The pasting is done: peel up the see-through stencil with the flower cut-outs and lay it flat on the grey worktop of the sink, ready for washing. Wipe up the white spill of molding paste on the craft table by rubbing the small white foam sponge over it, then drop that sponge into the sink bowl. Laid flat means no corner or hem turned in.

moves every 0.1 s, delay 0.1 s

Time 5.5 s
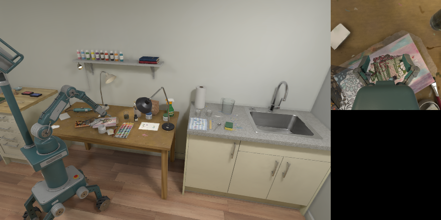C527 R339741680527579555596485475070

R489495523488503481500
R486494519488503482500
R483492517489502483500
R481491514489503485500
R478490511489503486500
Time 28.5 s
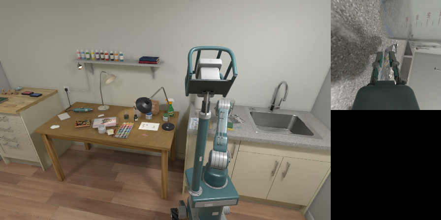C527 R648709641557552563550417524014

R482477479500509507500
R484468481503513507500
R485464483505515507500
R491466482507517508503
R500472477508517508500
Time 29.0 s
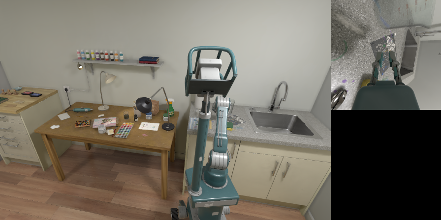C527 R640694631563557553564423506014

R511481471508516508506
R521490464508516508500
R527497460509516508504
R527499458510515508500
R525498458510515507504
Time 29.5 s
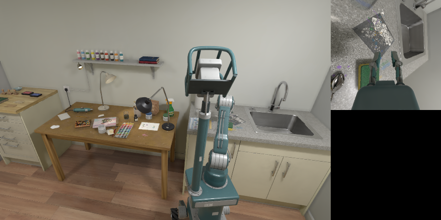C527 R651689613568559544572436474024

R523498458510515507500
R521498458510515507505
R520498457510515507500
R518498458510515506504
R516499458510516506500
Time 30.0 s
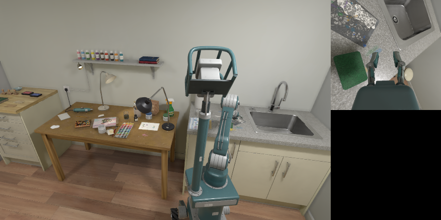C527 R663689591571561536569453444037

R514499458510515506504
R513498458511515506500
R512498457511515506505
R510498458511515505500
R508498459511515504504
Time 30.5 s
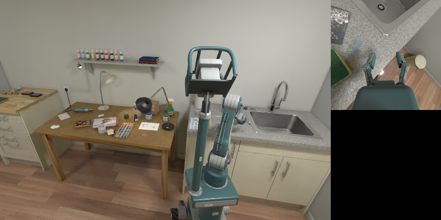C527 R670689569572563528554474420046

R506498459511516504500
R505498459511515504504
R503498461511515504500
R502499466510513504500
R502499473508510503500
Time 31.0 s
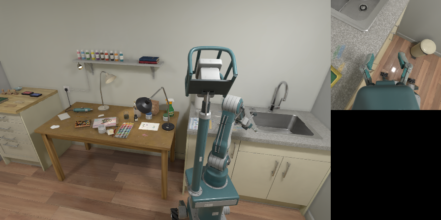C527 R673689548574564521531496405054

R501499483504507501500
hold
R500499498500501500503
hold
hold
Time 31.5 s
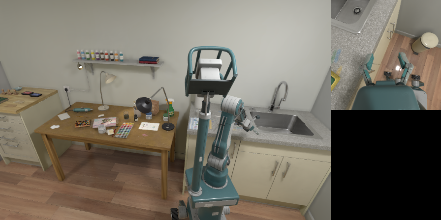C527 R674689544574564519525500403057

hold
hold
hold
hold
R500499500
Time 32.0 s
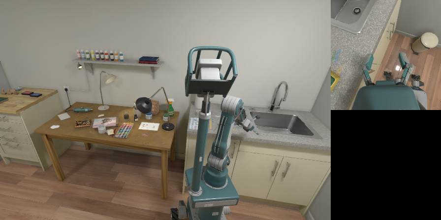C527 R674689544574564519525500403057

hold
R500499500
hold
hold
B500501500
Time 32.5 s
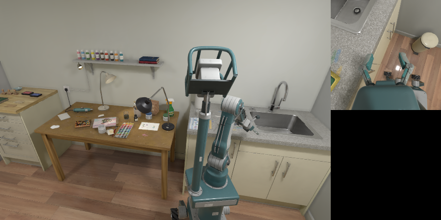C527 R674689544574564519525500403057

B500504499
B500508498
B500512497
B500516496
B500520495
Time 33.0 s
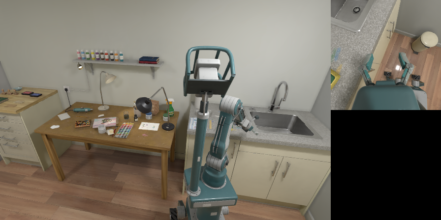C527 R670689543574564518524500403057

B500524494
B500528493
B501531492
B501534490
B501538489
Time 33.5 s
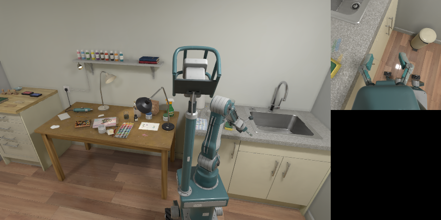C527 R657689539575564516522500402057

B500542489
B500546489
B501549487
B501551486
B501554486
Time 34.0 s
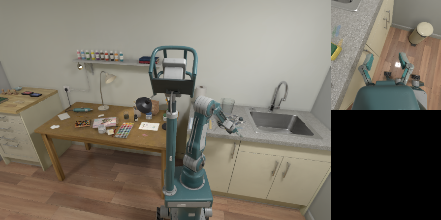C527 R636689534576564513517500401057

B501557485
B501560484
B501562484
B501565483
B502567482
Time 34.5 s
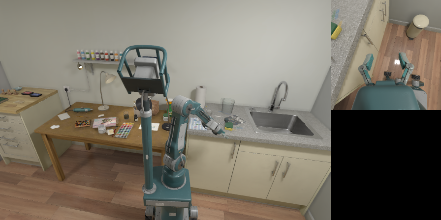C527 R611689528576564509512500401057

B502569482
B501570482
B501572481
B502573480
B502575480
